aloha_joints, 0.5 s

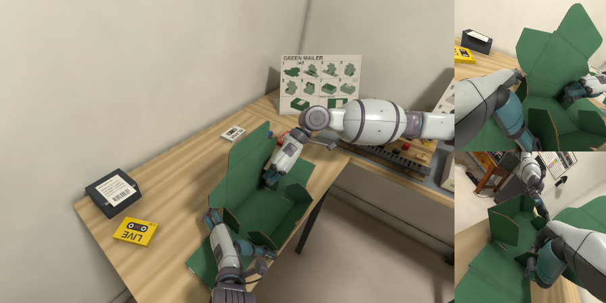R joints 50 54 -45 102 95 -55 -75, 640 -200 41, 30 16 -94, -7 99 15, 0, tips 24 45 132, 28 64 135, 8 56 78. L joints 37 44 -52 111 31 -18 78, 595 -9 30, 3 -87 -49, -100 1 -7, 119, tips 20 45 129, 30 -160 131, 6 -160 131. Torso joints 512. Base. Camera 398 292 615, 51 -57 -64, -74 -67 0
[0.645, 0.765, -0.908, 1.941, 0.548, -0.315, 1.364, 1.00, 0.020, 0.045, 0.129, 0.030, -0.160, 0.131, 0.006, -0.160, 0.131, 0.875, 0.937, -0.784, 1.788, 1.650, -0.955, -1.308, 0.00, 0.024, 0.045, 0.132, 0.028, 0.064, 0.135, 0.008, 0.056, 0.078, 0.512, 0.000, 0.000, 0.000]

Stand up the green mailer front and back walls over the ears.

[0.648, 0.755, -0.887, 1.950, 0.555, -0.367, 1.388, 1.00, 0.022, 0.044, 0.130, 0.030, -0.160, 0.131, 0.005, -0.160, 0.132, 0.872, 0.932, -0.787, 1.781, 1.653, -0.956, -1.317, 0.00, 0.028, 0.057, 0.128, 0.031, 0.050, 0.124, 0.009, 0.056, 0.078, 0.512, 0.000, 0.000, 0.000]
